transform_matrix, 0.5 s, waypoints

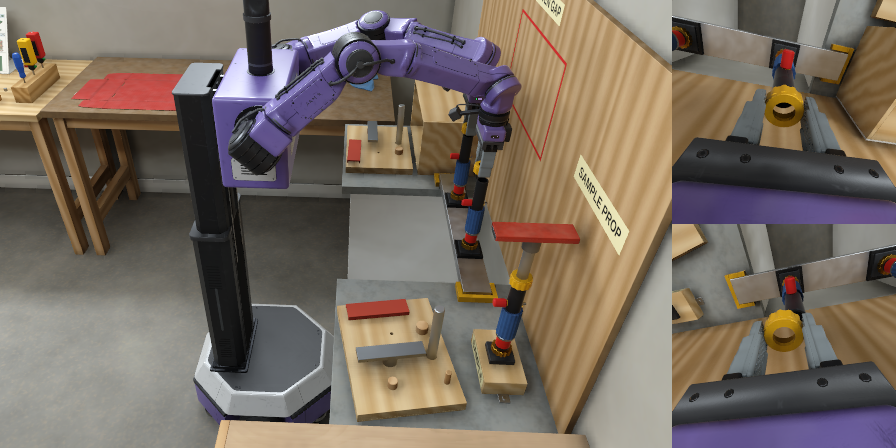R 608 -135 1104, -1 -1 -100, 1 100 -1, 42. L 618 119 1083, 0 0 -100, 0 100 0, 41. Base. Camera 283 -1321 1808, -2 80 -60, 100 4 1
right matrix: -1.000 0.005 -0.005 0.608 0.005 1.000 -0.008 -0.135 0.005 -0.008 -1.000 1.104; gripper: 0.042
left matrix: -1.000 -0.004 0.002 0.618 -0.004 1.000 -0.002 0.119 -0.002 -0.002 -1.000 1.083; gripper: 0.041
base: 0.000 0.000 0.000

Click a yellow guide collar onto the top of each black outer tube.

right matrix: -1.000 -0.009 -0.005 0.618 -0.009 1.000 0.001 -0.121 0.005 0.001 -1.000 1.080; gripper: 0.032
left matrix: -1.000 -0.008 0.002 0.617 -0.008 1.000 -0.002 0.119 -0.002 -0.002 -1.000 1.084; gripper: 0.031
